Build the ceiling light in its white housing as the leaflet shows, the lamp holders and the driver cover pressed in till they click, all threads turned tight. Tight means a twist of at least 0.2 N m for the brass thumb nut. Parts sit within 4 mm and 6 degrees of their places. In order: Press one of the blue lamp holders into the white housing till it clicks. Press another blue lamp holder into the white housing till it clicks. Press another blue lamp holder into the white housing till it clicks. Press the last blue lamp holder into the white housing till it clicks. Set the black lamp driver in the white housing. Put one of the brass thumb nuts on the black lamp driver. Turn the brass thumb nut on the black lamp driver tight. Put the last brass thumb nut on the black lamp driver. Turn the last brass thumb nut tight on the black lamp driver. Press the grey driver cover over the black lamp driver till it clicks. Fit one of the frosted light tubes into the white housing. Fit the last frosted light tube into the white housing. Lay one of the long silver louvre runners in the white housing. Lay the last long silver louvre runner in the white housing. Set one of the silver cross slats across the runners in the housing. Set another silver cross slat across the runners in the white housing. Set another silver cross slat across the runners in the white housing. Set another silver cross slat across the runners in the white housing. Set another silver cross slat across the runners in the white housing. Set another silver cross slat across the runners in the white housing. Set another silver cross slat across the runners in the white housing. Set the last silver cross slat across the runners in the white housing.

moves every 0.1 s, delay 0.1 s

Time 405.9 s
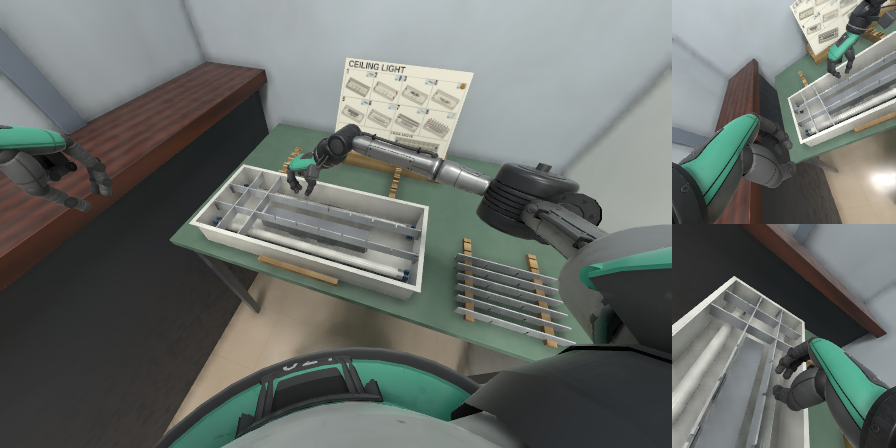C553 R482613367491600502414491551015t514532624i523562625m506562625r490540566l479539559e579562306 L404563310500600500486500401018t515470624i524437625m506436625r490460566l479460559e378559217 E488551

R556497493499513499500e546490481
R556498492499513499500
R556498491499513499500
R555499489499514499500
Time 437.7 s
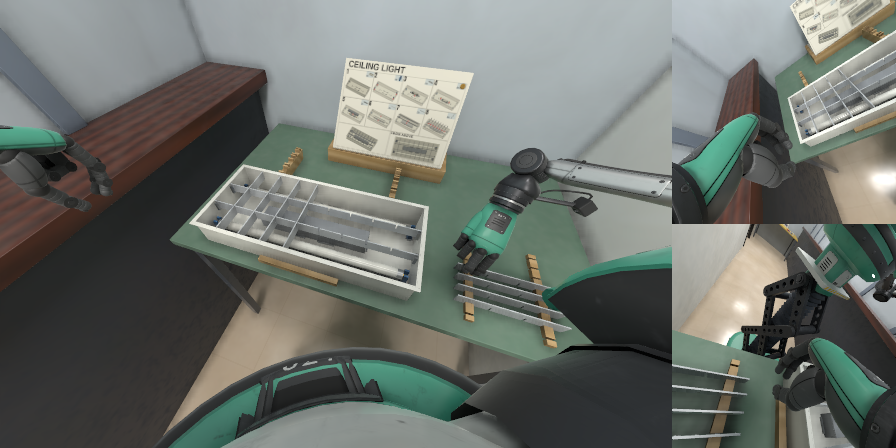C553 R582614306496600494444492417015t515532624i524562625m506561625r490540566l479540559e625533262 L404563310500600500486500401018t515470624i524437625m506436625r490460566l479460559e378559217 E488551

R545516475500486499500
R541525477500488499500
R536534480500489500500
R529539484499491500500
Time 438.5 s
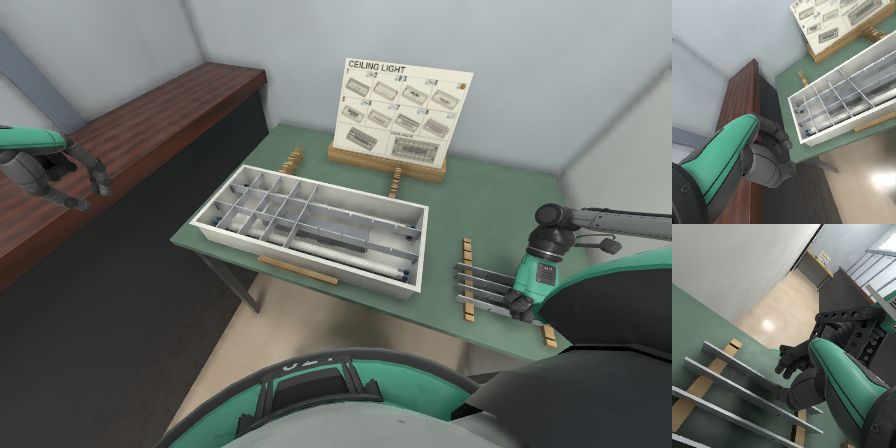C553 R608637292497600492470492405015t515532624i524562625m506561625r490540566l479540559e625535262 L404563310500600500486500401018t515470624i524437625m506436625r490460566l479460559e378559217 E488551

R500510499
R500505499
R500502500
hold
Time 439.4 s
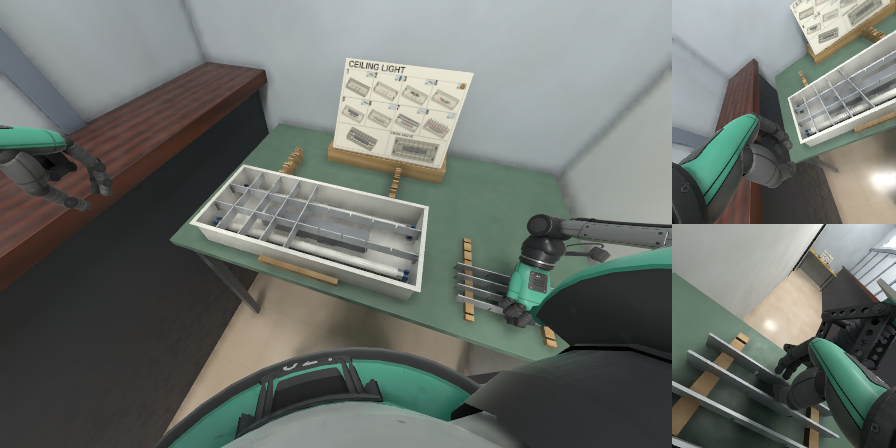C553 R608641291498600493470492405009t515535624i524559626m506559626r490540566l479540559e625537263 L404563310500600500486500401018t515470624i524437625m506436625r490460566l479460559e378559217 E488551

Rt500504500i499494500m500494500
Rt500504500i500494500m500494500
Rt500504500i500495500m500495500
R500497500t501507498i499496498m500496498
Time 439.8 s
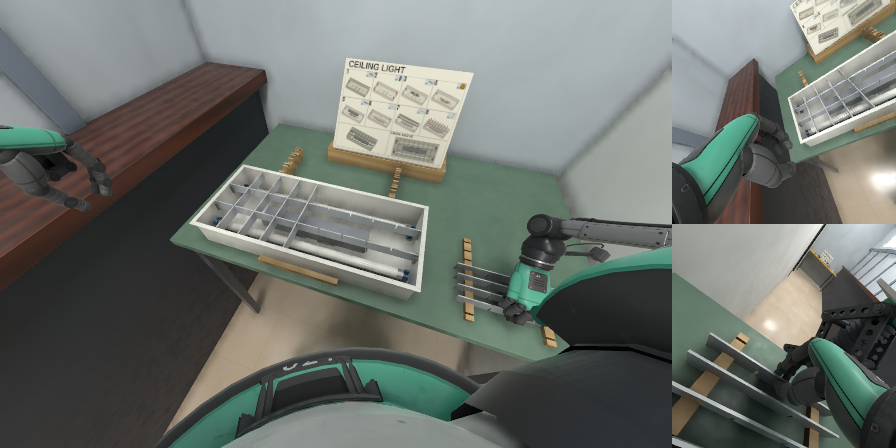C553 R608641291498600493470492405000t515538625i524553626m506553626r490540566l479540559e625537263 L404563310500600500486500401018t515470624i524437625m506436625r490460566l479460559e378559217 E488551

R500493500t503524489i497489494m499490493r500500498l500500498
R498485502500501500500t505537478i495482490m498483488r500500497
R493475504500502500500t506540475i495480489m498481487l500500497
R486466508500504500500t506539477i494479490m498480488r500500497
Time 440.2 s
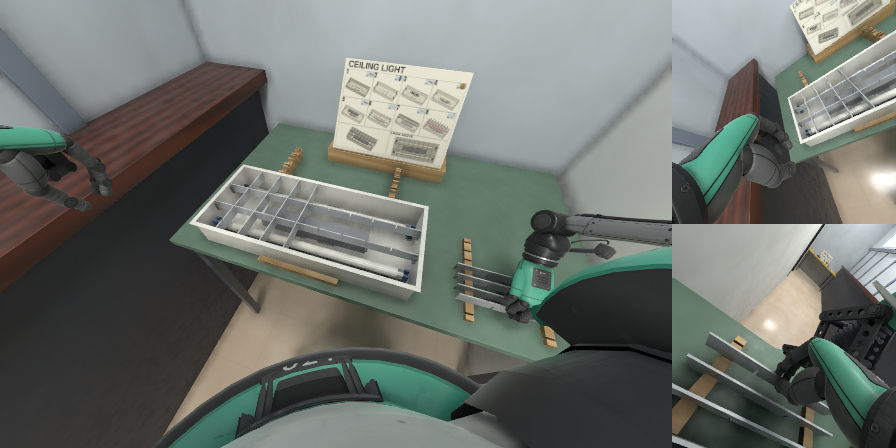C553 R607635292498600493468493405000t515541623i524552625m506552625r490540563l479540557e625534261 L404563310500600500486500401018t515470624i524437625m506436625r490460566l479460559e378559217 E488551

R480460512500507500500t506538477i494479489r500500497l501501498
R474459516500509501500r500500497l501501498
R470462518499510501500r500500497l500501498
R466470520499512500500
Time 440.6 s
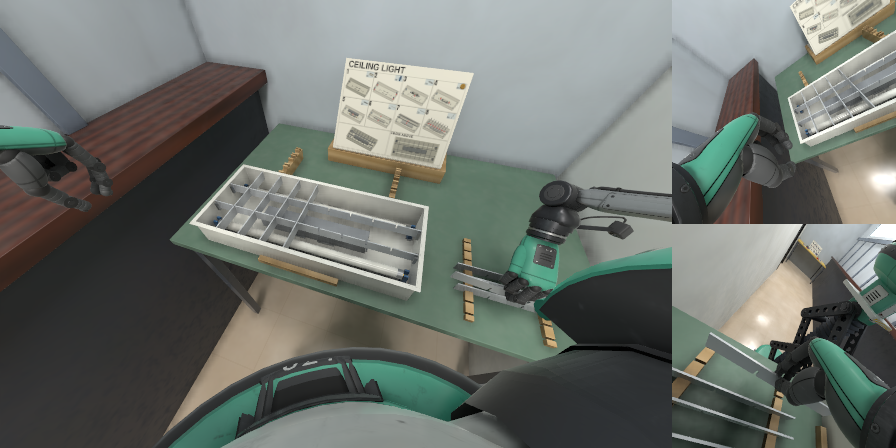C553 R597619298497600493458492410000t515541623i524552625m506552625r491540560l479541554e626529259 L404563310500600500486500401018t515470624i524437625m506436625r490460566l479460559e378559218 E488551

R461479523500514500500r500501497l500500498
R457486525500515500500
R455490526500515500500l500501498
R453493526500516500500r499501499
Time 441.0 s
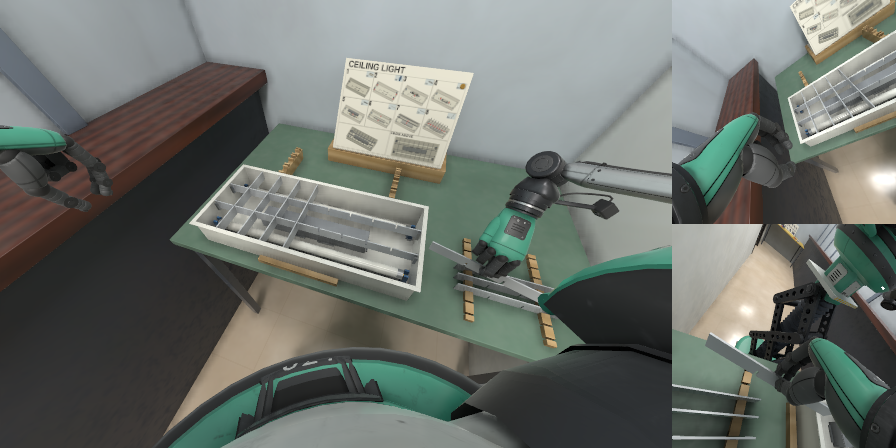C553 R580612308496600493440492421000t515541623i524552625m506552625r491541557l479541552e624534264 L404563310500600500486500401018t515470624i524437625m506436625r490460566l479460559e378559217 E488551

R453494526501517501500
R453494525501517501500
R453495525501517500500r500502499e491514519
R452496525500517500500
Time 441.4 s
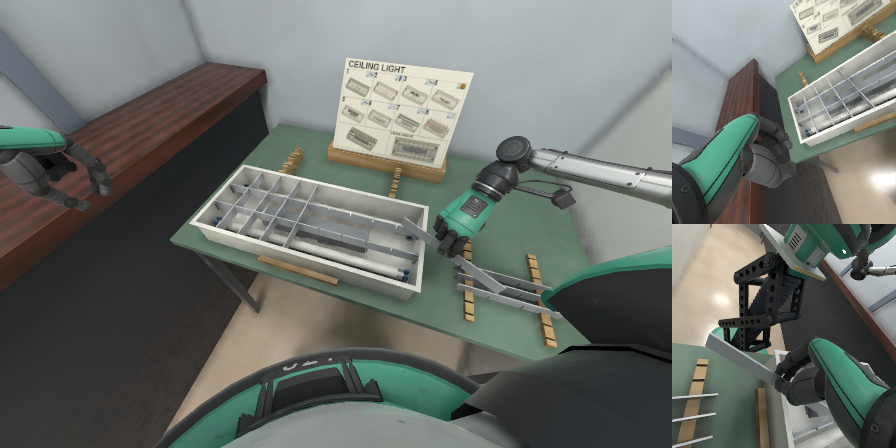C553 R560609318494600495422492437000t515541623i524552625m506552625r490542556l478542551e621542272 L404563310500600500486500401018t515470624i524437625m506436625r490460566l479460559e378559217 E488551

R452497525500518500500
R452498525501519500500
R452498525501519500500
R453499524501519500500
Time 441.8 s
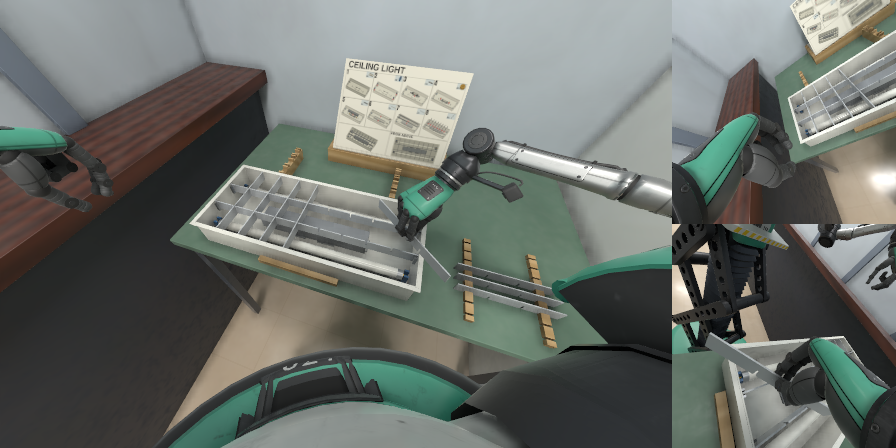C553 R539608329494600496409493460000t515541623i524552625m506552625r490543556l478542551e615549281 L404563310500600500486500401018t515470624i524437625m506436625r490460566l479460559e378559217 E488551

R453500523501519500500
R454501523502519500500
R454502523502519500500e481509520
R456503522501519500500e481507519
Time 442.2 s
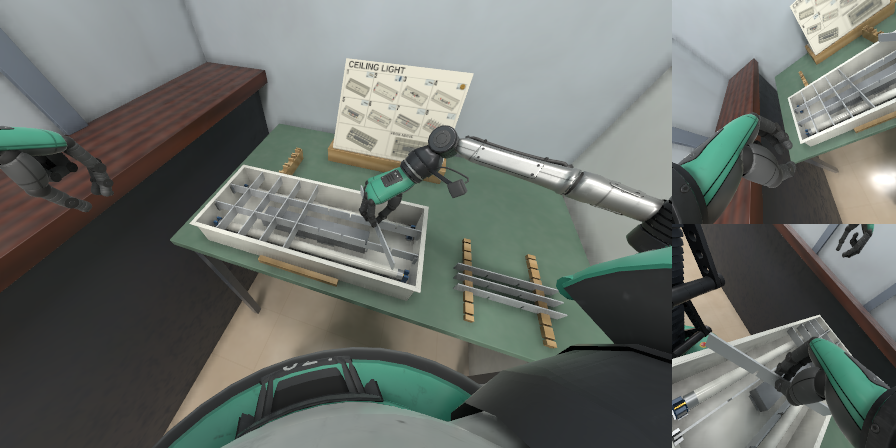C553 R520608338493600498401493486000t515541623i524552625m506552625r490543556l478542551e607554289 L404563310500600500486500401018t515470624i524437625m506436625r490460566l479460559e378559217 E488551

R456504521501520500500
R457505520501520500500
R458505520502519501500
R463508517502517500500
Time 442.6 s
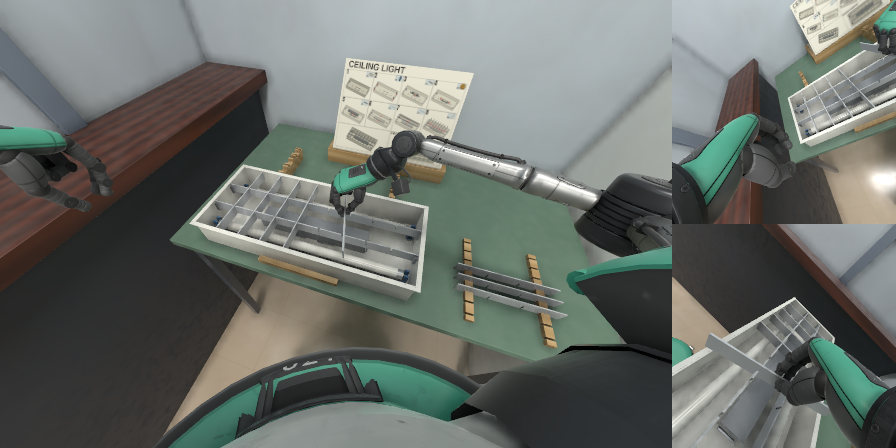C553 R502610347492600500401493514000t515541623i524552625m506552625r490543556l478542551e597558297 L404563310500600500486500401018t515470624i524437625m506436625r490460566l479460559e378559217 E488551

R469511514502515500500
R478512510501511500500
R489511506501506500500
R496508502
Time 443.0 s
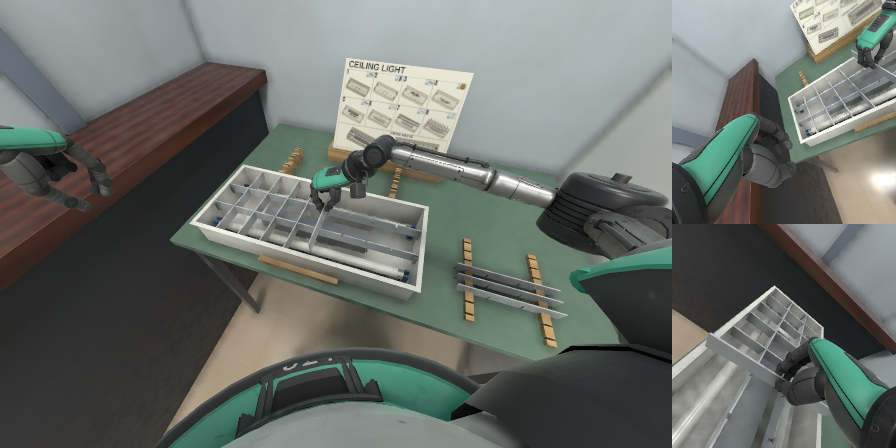C553 R492614351493600501405492529000t515541623i524552625m506552625r490543556l478542551e590561301 L404563310500600500486500401018t515470624i524437625m506436625r490460566l479460559e378559217 E488551

R500504500501501500500
hold
hold
hold
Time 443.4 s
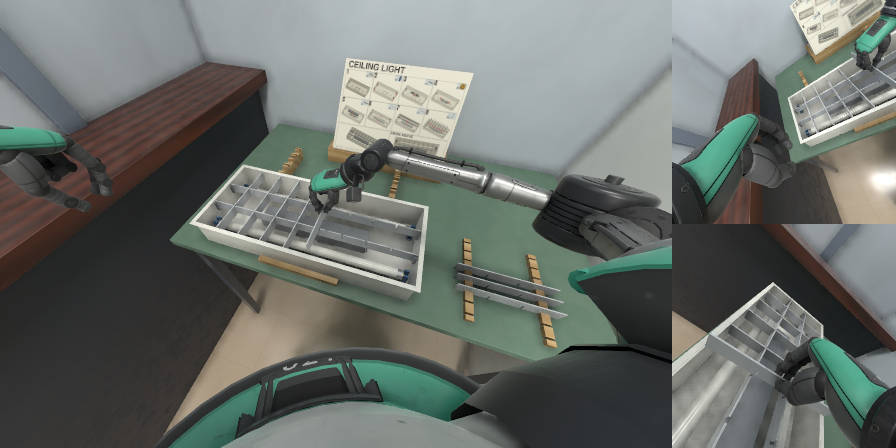C553 R492615351493600502405492530000t515541623i524552625m506552625r490543556l478542551e589561300 L404563310500600500486500401018t515470624i524437625m506436625r490460566l479460559e378559217 E488551

hold
R500500500502500501500
R500501500504501503500
R501501500504501504500
R502501499504501503500
R501503499503500502500i494478488
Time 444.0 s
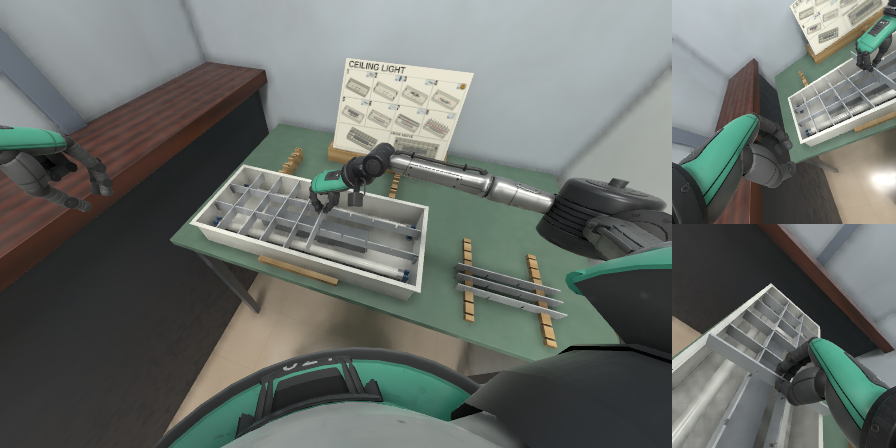C553 R492616351489599507406487530000t515541623i524552625m506552625r490543556l478542551e592562299 L404563310500600500486500401018t515470624i524437625m506436625r490460566l479460559e378559217 E488551

R500504500501500501500
R500505500
R499504499
R499503498
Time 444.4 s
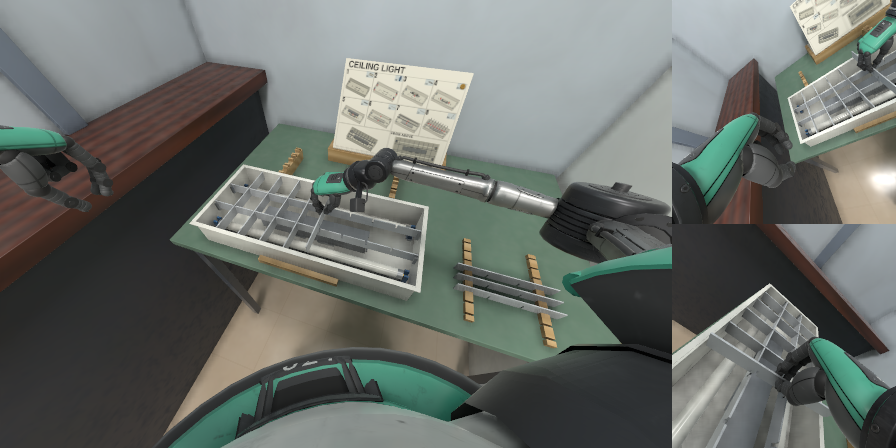C553 R492617351488599509406486530000t515541623i523552625m506552625r490543556l478542551e592563298 L404563310500600500486500401018t515470624i524437625m506436625r490460566l479460559e378559217 E488551

R499501498
R500502498
R500503499499500500500
R500505500498500501500
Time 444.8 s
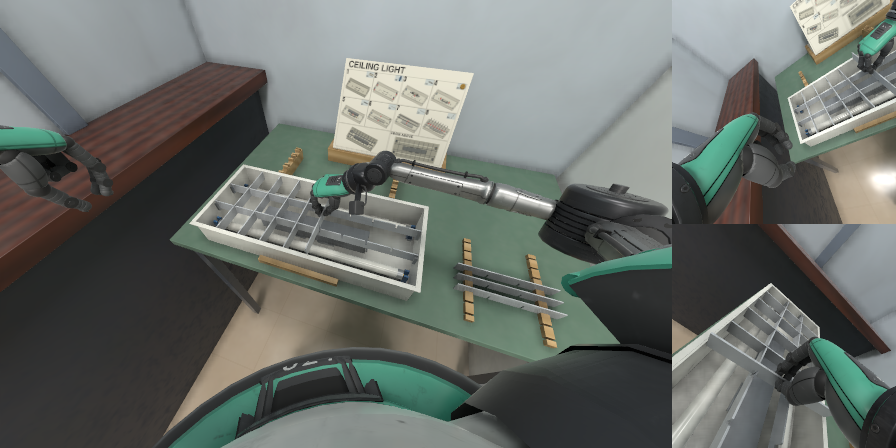C553 R491619351488599508406486530000t515541623i523552625m506552625r490543556l478542551e592563298 L404563310500600500486500401018t515470624i524437625m506436625r490460566l479460559e378559217 E488551

R500505501497500501500
R501505502
R501505501
hold
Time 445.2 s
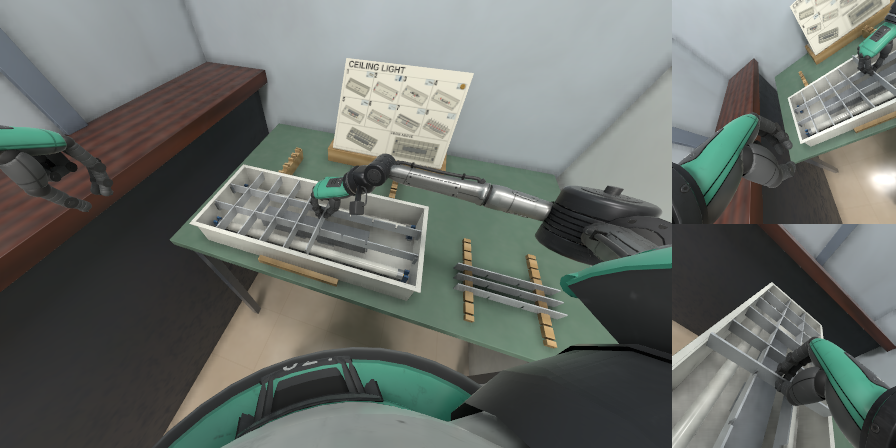C553 R491621351487599505406486531000t515541623i523552625m506552625r490543556l478542551e591564298 L404563310500600500486500401018t515470624i524437625m506436625r490460566l479460559e378559217 E488551

hold
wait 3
R499500500
R499501500499499500500
R499503499
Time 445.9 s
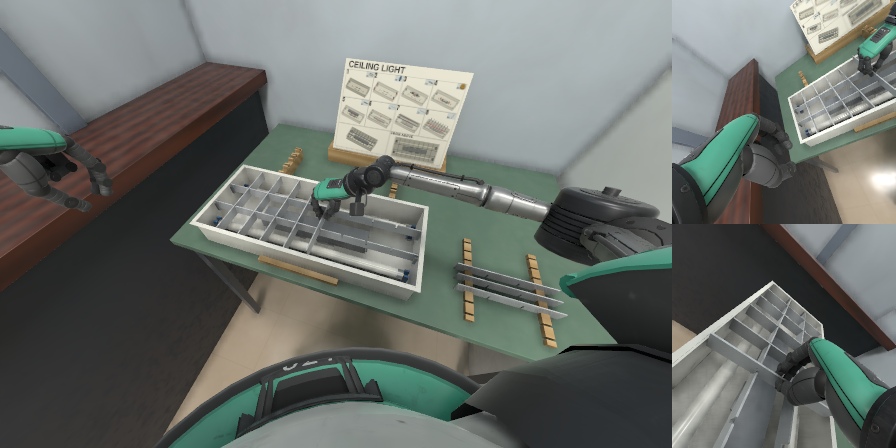C553 R491622351487599505406486531000t515541623i523552625m506552625r490543556l478542551e590565298 L404563310500600500486500401018t515470624i524437625m506436625r490460566l479460559e378559217 E488551

R499504499
R499506499
R500507500
R500507500
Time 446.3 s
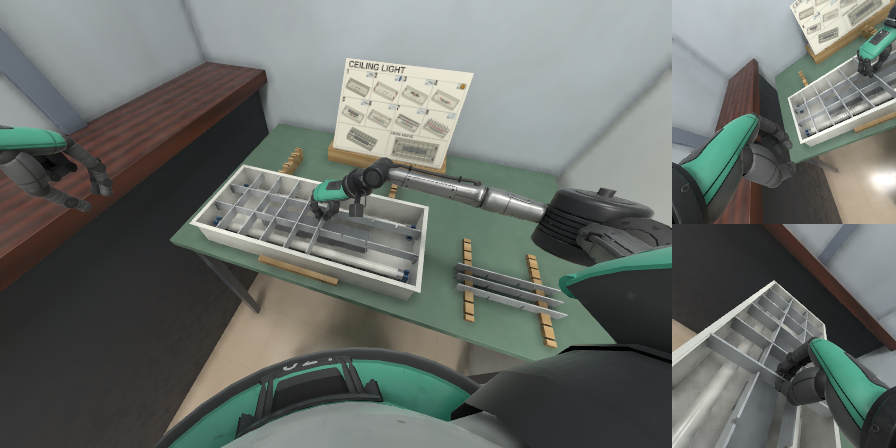C553 R491624351487599505406486530000t515541623i523552625m506552625r490543556l478542551e590566298 L404563310500600500486500401018t515470624i524437625m506436625r490460566l479460559e378559217 E488551

R500506500e499499501
R500504500
R500503500
hold
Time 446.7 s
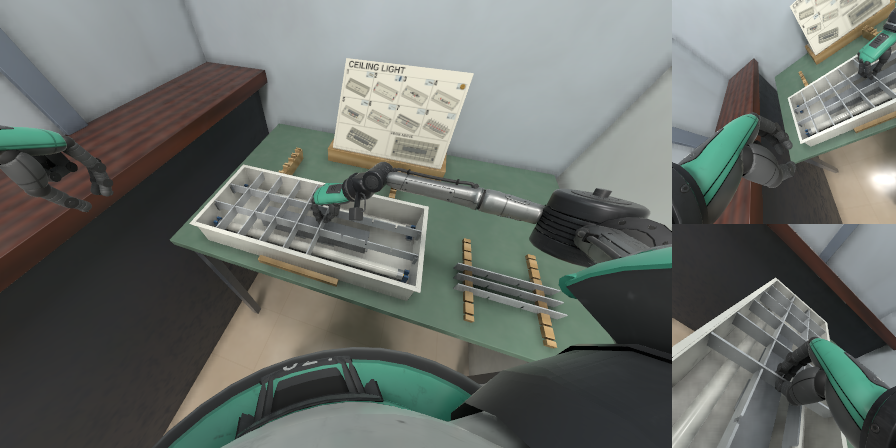C553 R491626351487599504406486530000t515541623i523552625m506552625r490543556l478542551e589566298 L404563310500600500486500401018t515470624i524437625m506436625r490460566l479460559e378559217 E488551

hold
Rt504530485i496483492m499485492
Rt501511496i499494497m500495497
Rt500499500i500501500m499500500
Rt500499500i499501500m499501500
Rt500499500i499502500m499502500
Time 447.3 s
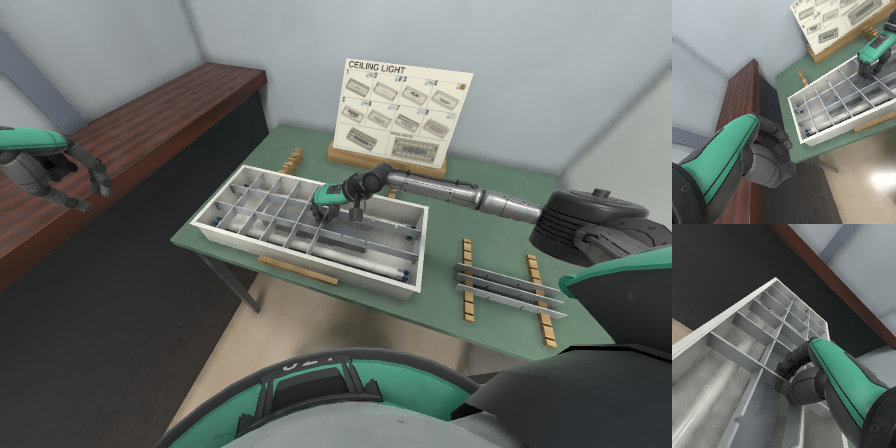C553 R491626351487599505406486530000t515538624i524553625m506553625r490543556l478542551e589566298 L404563310500600500486500401018t515470624i524437625m506436625r490460566l479460559e378559217 E488551

Rt500499500i499502500m500502500
Rt500495500i500507500m500506500r500499501l500499501
Rt500493500i500507500m501507500r500499502l500500503
Rt500495500r500498506l500499504
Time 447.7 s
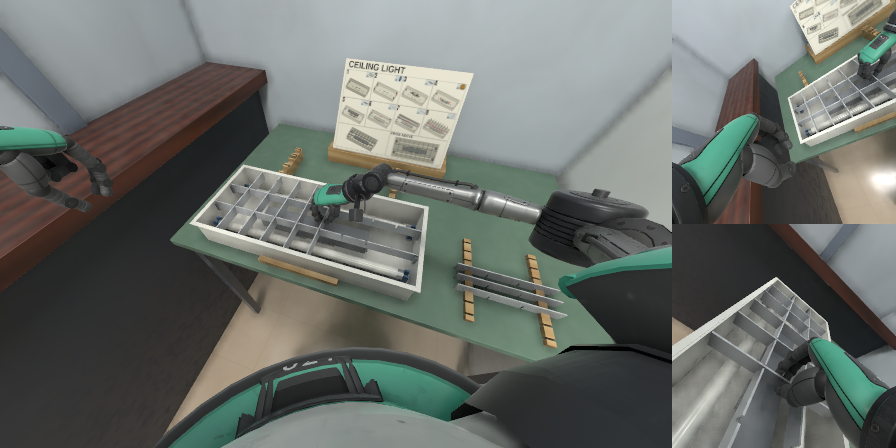C553 R491627351487599504406486530008t515535624i523558625m505557625r490543556l478541552e589566298 L404563310500600500486500401018t515470624i524437625m506436625r490460566l479460559e378559217 E488551

Ri501502500r500499504l501497504
Rr500499507l501498504
Rr500499505l501499504
Rr500499503
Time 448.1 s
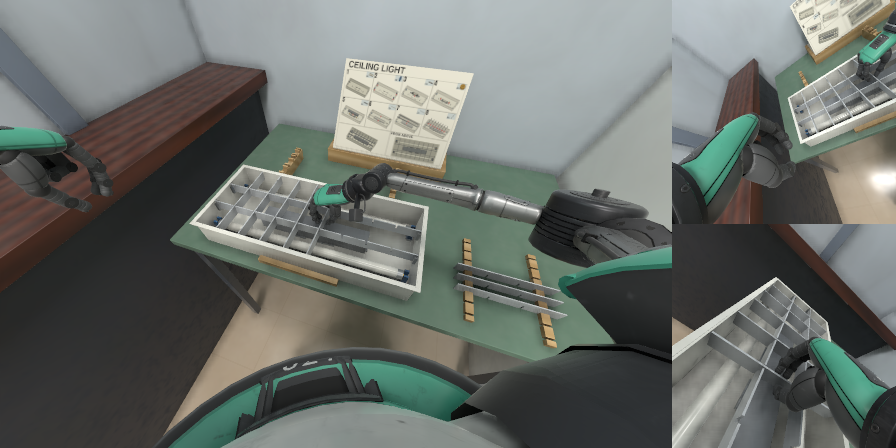C553 R491627351487599504406486530015t515531624i524561625m506561625r490541563l479539557e589566298 L404563310500600500486500401018t515470624i524437625m506436625r490460566l479460559e378559217 E488551

R500498500r500500502
R500495500l500500501
R502489499
R506482497500498499500
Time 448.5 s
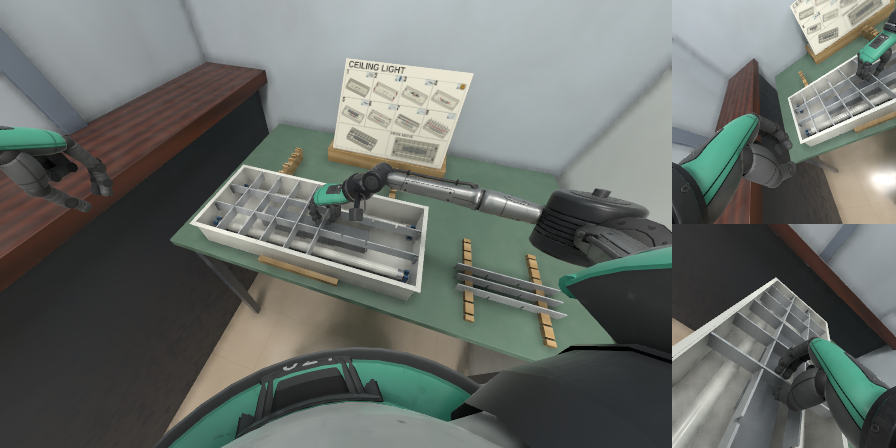C553 R491625351487599504406486530015t515531624i524561625m506561625r490540566l479539559e590565298 L404563310500600500486500401018t515470624i524437625m506436625r490460566l479460559e378559217 E488551

R516478493500494499500
R527477489500490499500
R539481485499487499500
R547486481499484499500
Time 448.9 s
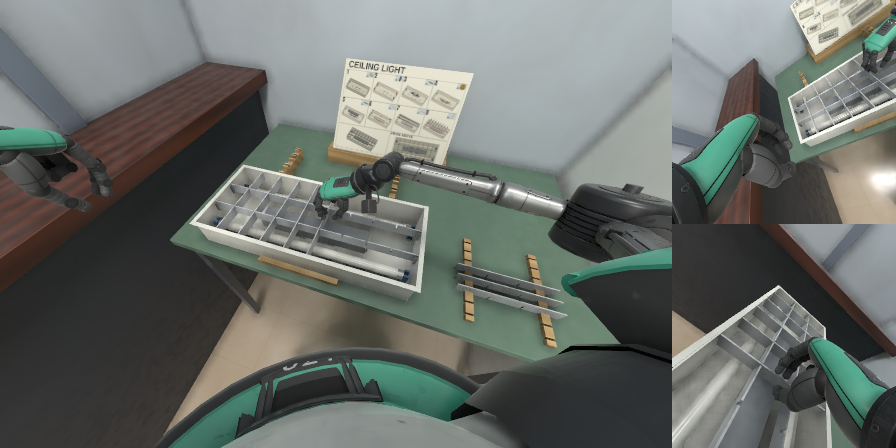C553 R499617348488599504403487521015t515531624i524561625m506562625r490540566l479539560e599560295 L404563310500600500486500401018t515470624i524437625m506436625r490460566l479460559e378559217 E488551

R551490479499482499500
R552493478499481499500
R552495477499482499500
R551496476500482500500
